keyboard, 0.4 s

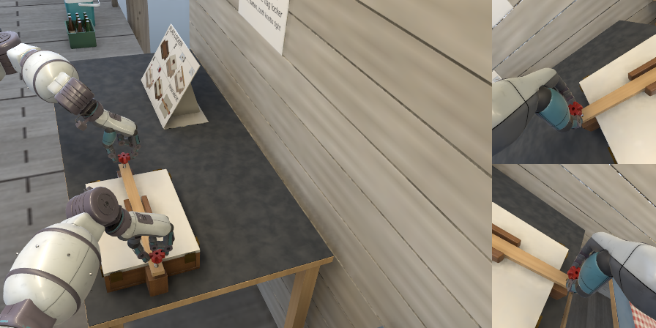R -163 917 773, 6 100 2, 92 -7 37, 16, tips 21 33 152, 23 83 154, 9 56 79. L -325 918 1168, 0 100 0, -93 0 -38, 17, tips 22 -32 153, 23 -82 154, 9 -56 79. Base. Camera 1050, 5 62 78, 100 -7 0

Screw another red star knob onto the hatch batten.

R> s4 x15 L> x15
